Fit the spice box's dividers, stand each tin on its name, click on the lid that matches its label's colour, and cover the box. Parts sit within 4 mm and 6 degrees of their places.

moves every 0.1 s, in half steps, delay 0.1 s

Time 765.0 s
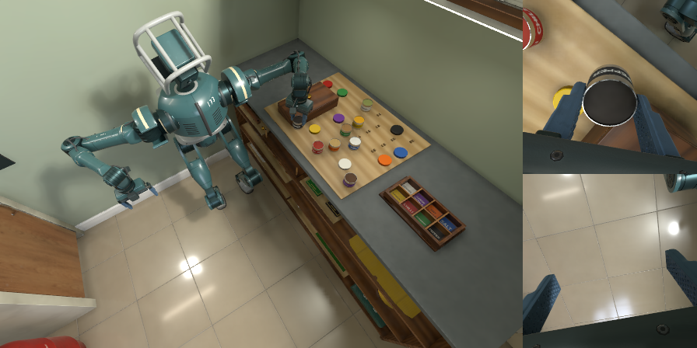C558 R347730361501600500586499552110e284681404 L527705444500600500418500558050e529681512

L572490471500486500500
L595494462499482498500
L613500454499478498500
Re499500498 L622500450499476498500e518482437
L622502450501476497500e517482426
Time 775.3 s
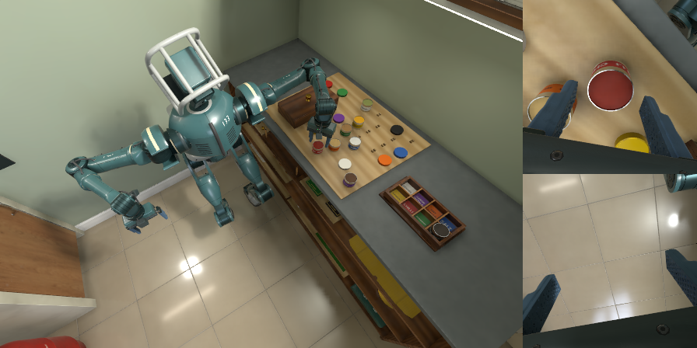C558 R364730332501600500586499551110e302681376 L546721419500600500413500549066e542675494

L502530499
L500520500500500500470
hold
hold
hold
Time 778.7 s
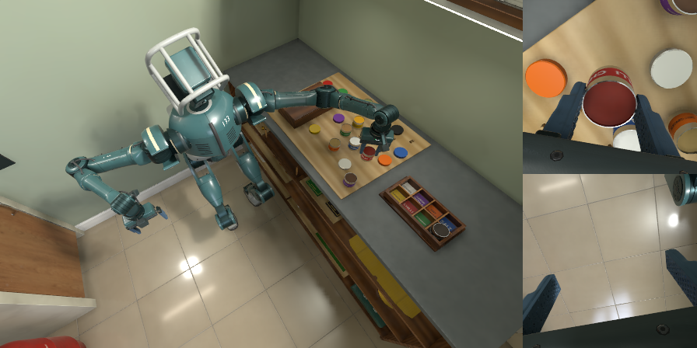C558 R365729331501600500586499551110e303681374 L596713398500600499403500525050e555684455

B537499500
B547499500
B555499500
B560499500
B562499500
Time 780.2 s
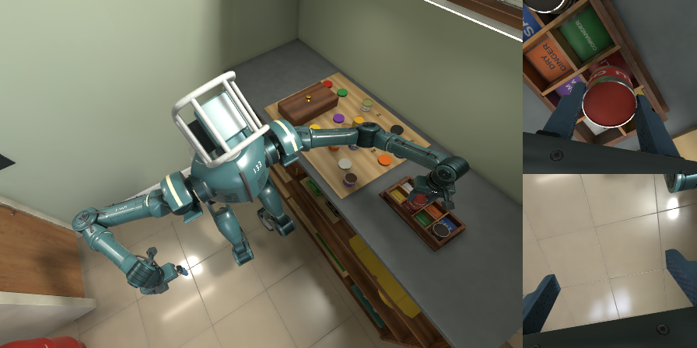C558 R396730276501600500586499551110e334681319 L627714343500600500403500525050e586684400

hold
hold
L499512498
L498526496
L499532498
L500532500
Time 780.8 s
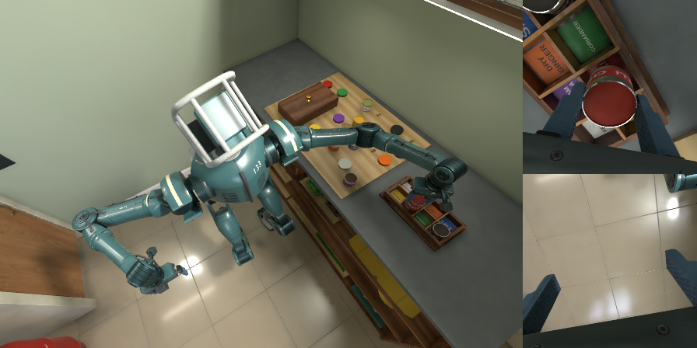C558 R396730276501600500586499551110e334681319 L627717342500600500403500525050e586685401

L500530500
L500528500
L500520500
L500514500500500500510
hold
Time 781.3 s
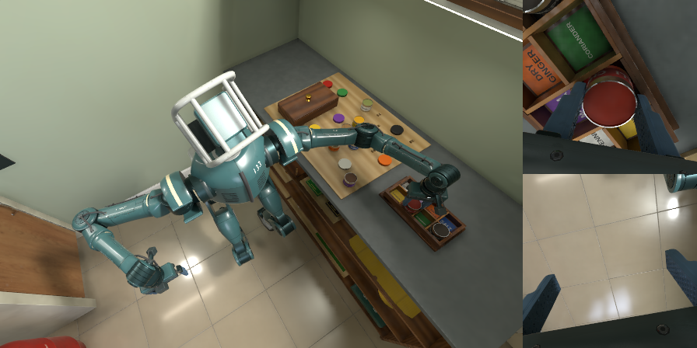C558 R396730276501600500586499551110e334681319 L627725342500600500403500525050e585687402

L500502500
hold
hold
hold
L496482502
L493464503500500500506
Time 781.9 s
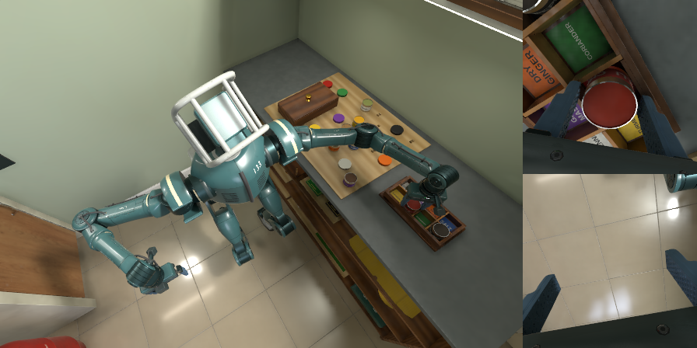C558 R396730276501600500586499551110e334681319 L627724342500600500403500525060e585687402

L483456511500502500500
L468460522500506500500
L440472537500510500500
L413488551500512500500
L397496561501514502500
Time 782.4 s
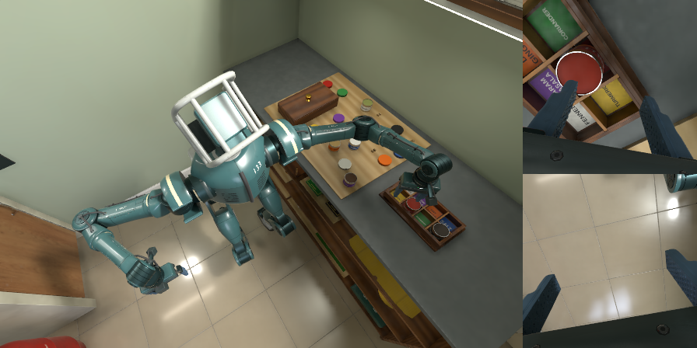C558 R396730276501600500586499551110e334681319 L614715350501600499405501532066e583684415

L392498563501514502500
L392498563501514502500
L394500563501516502500
L399500560501514502500e449464577
L408500555500512504500e447468567
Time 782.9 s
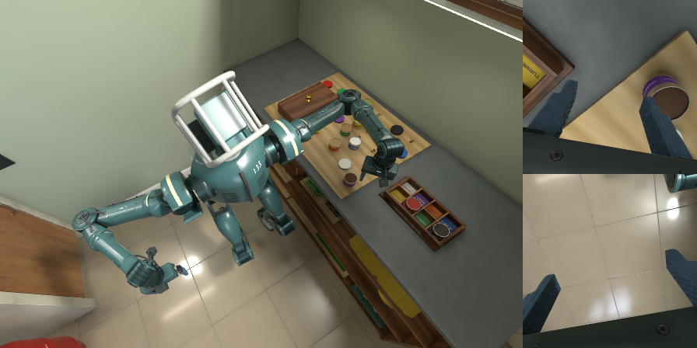C558 R396730276501600500586499551110e334681319 L583714369501600500411501546066e571673440

L430500541500510504500e458478550
L453502528501506502500
L477502512
L493500505501502502500
hold
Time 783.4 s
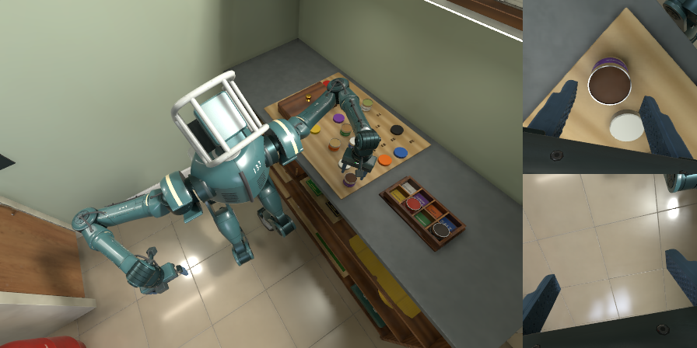C558 R396730276501600500586499551110e334681319 L574714374500600500413500549066e564670448

hold
L502516499
L502532499
L500540500
L499538498
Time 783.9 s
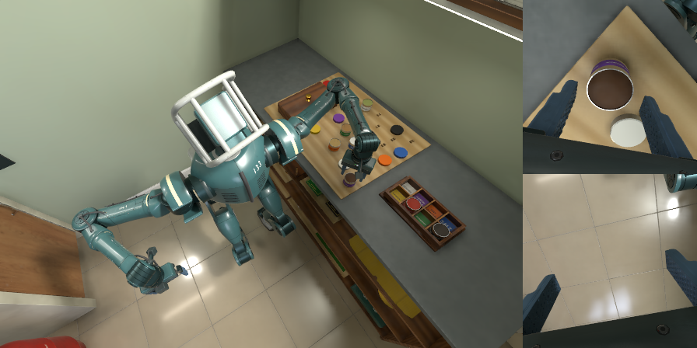C558 R396730276501600500586499551110e334681319 L575720374500600500413500550066e564669449

L499528498
L500518500500500500470
hold
hold
hold
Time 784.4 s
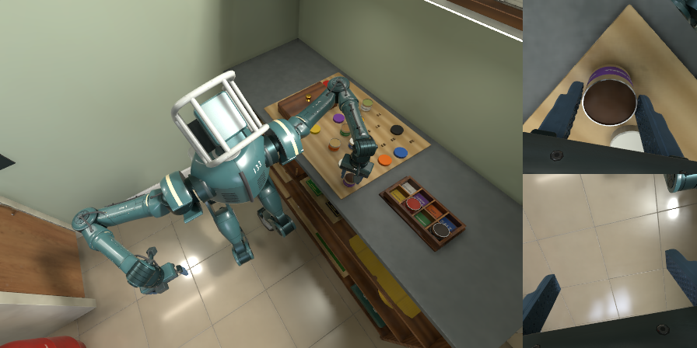C558 R396730276501600500586499551110e334681319 L575725374500600500413500550050e564668449

hold
hold
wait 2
L500478500
L500454500
L506440498
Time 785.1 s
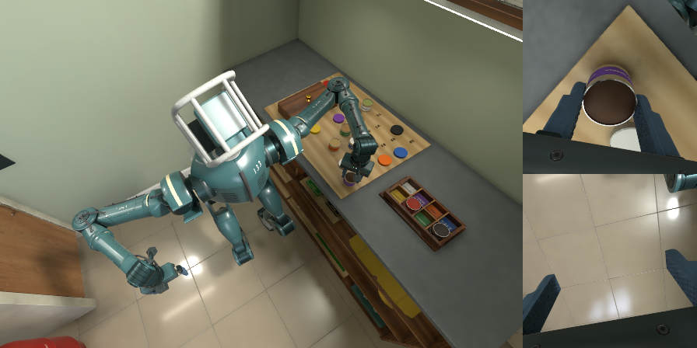C558 R396730276501600500586499551110e334681319 L575720374500600500413500550050e564669449

L513438495500498500500
L529448491500496500500
L552462483500494500500
L585482470500490500500
L612496461500488500500
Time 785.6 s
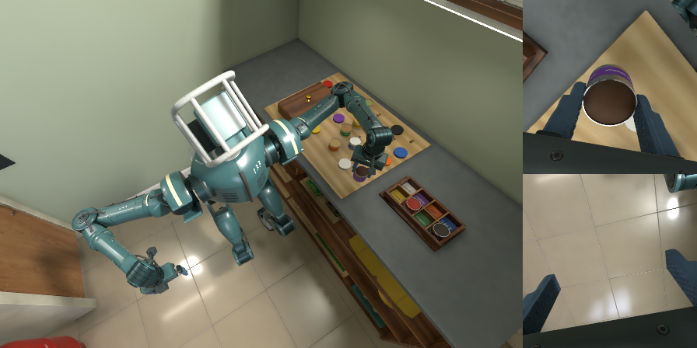C558 R396730276501600500586499551110e334681319 L587708370499600499411500545050e571672441

L623504457499486498500
L626506455501486497500
L626506455501486497500
L626506455498486496500
L620504460498486496500e529512400
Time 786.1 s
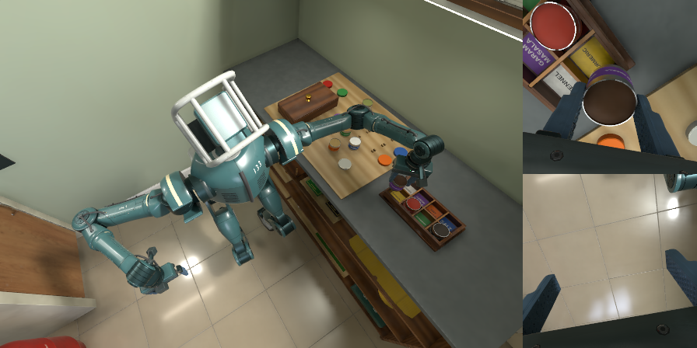C558 R396730276501600500586499551110e334681319 L620709357499600499406499533050e583683416

L610504462501488497500
L587502469500490496500
L559502480500494496500
L533500491500496496500
hold
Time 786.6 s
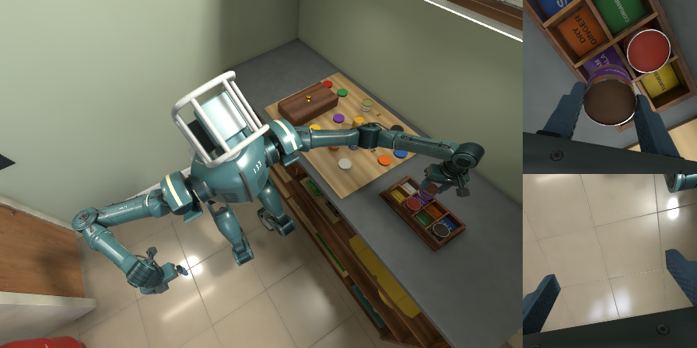C558 R396730276501600500586499551110e334681319 L640710350499600499403499525050e586681395

hold
L501498502
hold
hold
L499514498
L499532498
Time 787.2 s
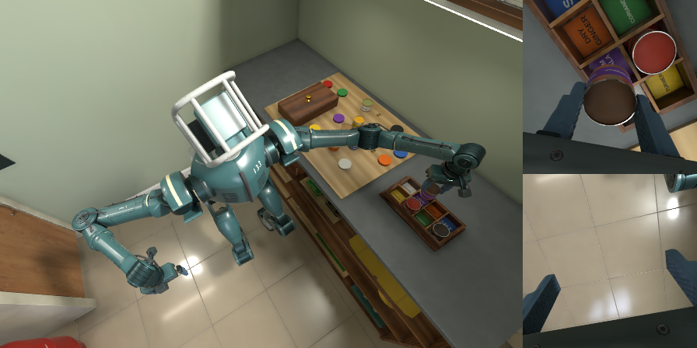C558 R396730276501600500586499551110e334681319 L640710350500600500403500525050e586682396

L499540498
L499538498
L500538500
L500536500
L498528501
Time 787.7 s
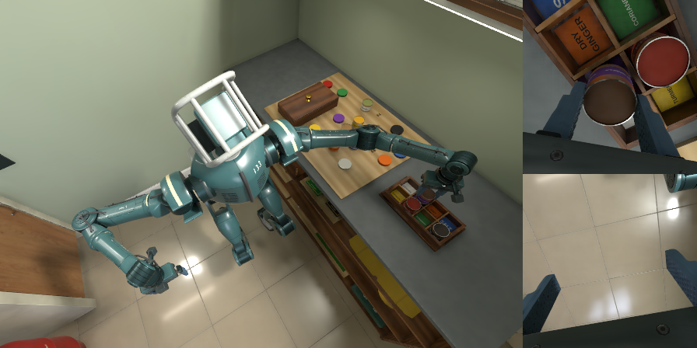C558 R396730276501600500586499551110e334681319 L640721350500600500403500525050e586686399

L500518500500500500510
L500508500
L500504500
hold
hold
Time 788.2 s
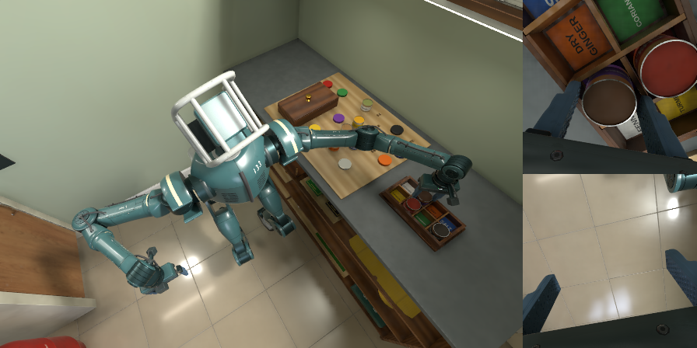C558 R396730276501600500586499551110e334681319 L640725350500600500403500525060e585687399

hold
L499480503
L499462509500500500506
L495456524
L491462542
L485476575
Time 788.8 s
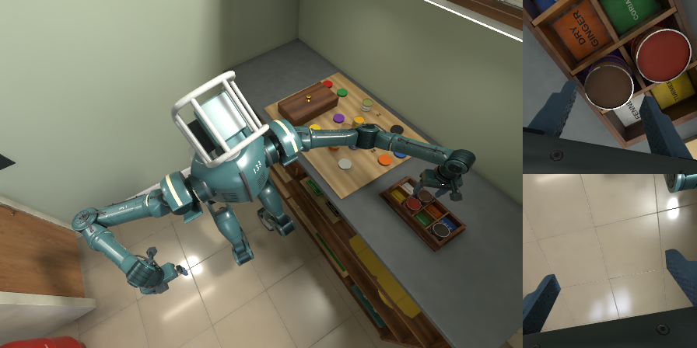C558 R396730276501600500586499551110e334681319 L639716355500600500403500525066e585685403

L478492606
L476498622
L475498625
L473498625
L473500625e442448597
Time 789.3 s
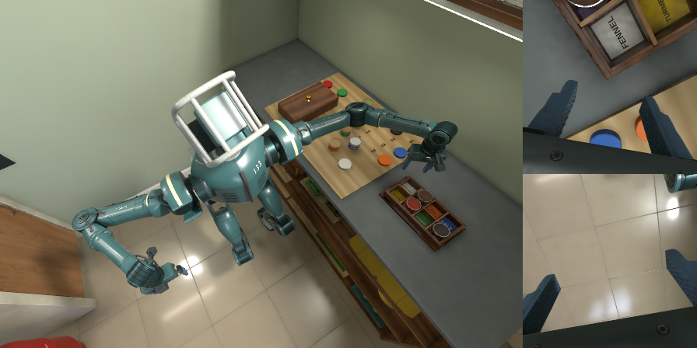C558 R396730276501600500586499551110e334681319 L634715384501600500403501525066e576676434

L475500625
L475500625
L475500625
L475500625
L475500625
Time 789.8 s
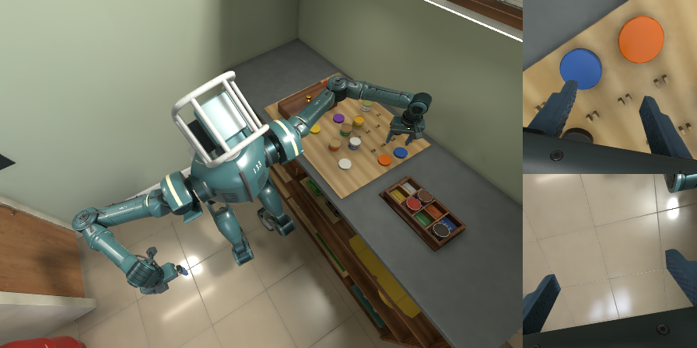C558 R396730276501600500586499551110e334681319 L626715422500600499403501525066e558665454

L475498625
L477498624
L478500626
L476500626503500501500
L475500625
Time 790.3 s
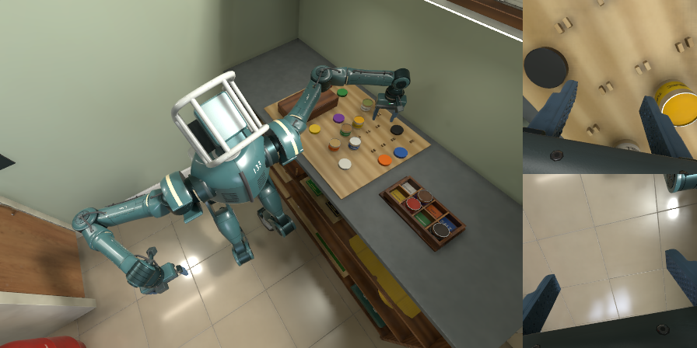C558 R396730276501600500586499551110e334681319 L620714457500600499403500525066e545663462

L476500617
L479500608
L485500580
L491500551
L495500526
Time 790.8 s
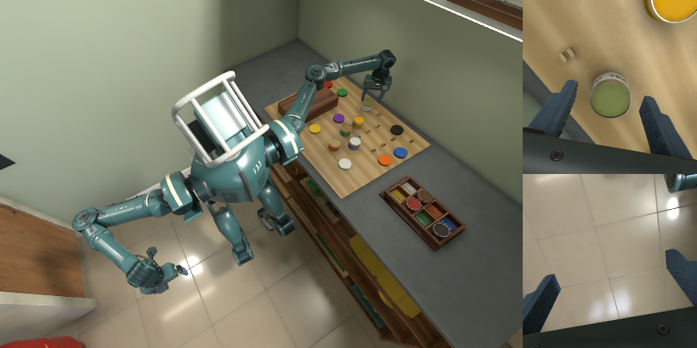C558 R396730276501600500586499551110e334681319 L615714481500600499403500525066e542664464

hold
hold
hold
L504516500
L505532502
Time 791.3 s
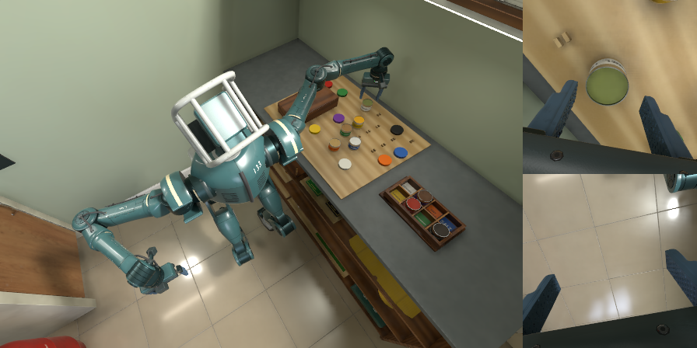C558 R396730276501600500586499551110e334681319 L615715483500600500403500525066e543665464

L504538500
L502538499
L502530499
L501518502500500500470
L500508500
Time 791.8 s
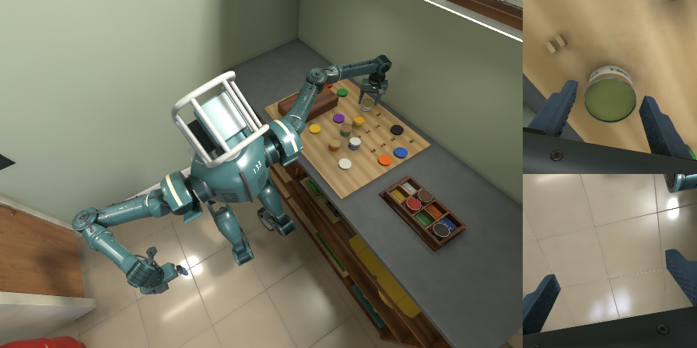C558 R396730276501600500586499551110e334681319 L616724483500600500403500525066e543668464

L500502500
hold
hold
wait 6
L499498503
hold
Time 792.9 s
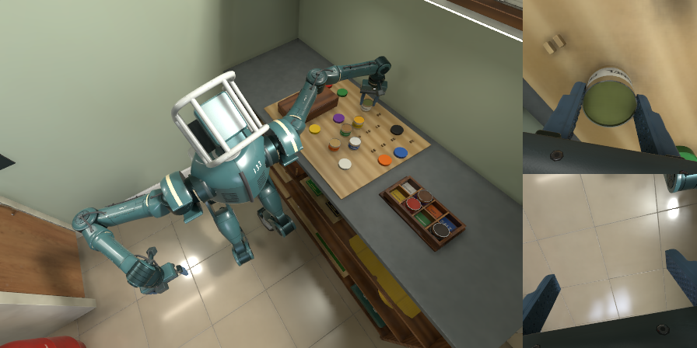C558 R396730276501600500586499551110e334681319 L616725483500600500403500525050e543668464

hold
hold
L500478500
L500456500
L500442496
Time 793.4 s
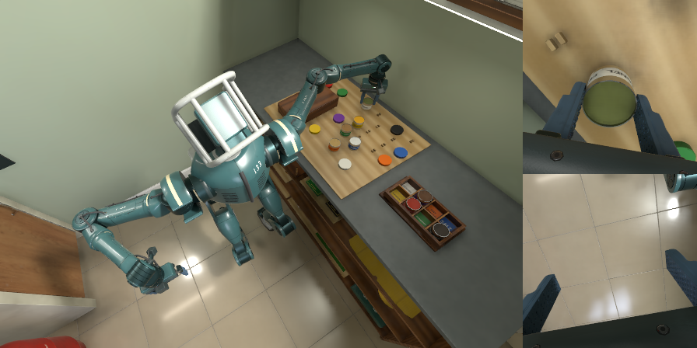C558 R396730276501600500586499551110e334681319 L616720483500600500403500525050e543667464

L503438490
L503446475
L505460455
L512480422
L517494392
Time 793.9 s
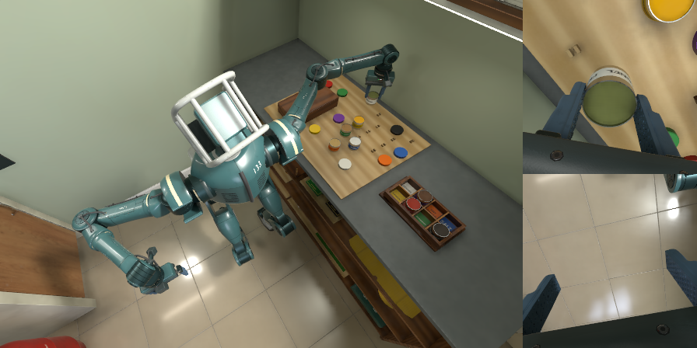C558 R396730276501600500586499551110e334681319 L618708470500600500403500525050e543661463

L519500376
L517502372
L518502374
L518502374
L518502374
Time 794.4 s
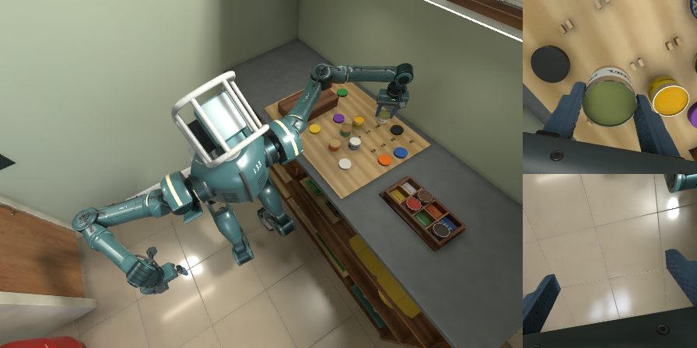C558 R396730276501600500586499551110e334681319 L622708438500600500403500525050e550660458

L518502374
L519502376
L519502376
L519502376
L518504374
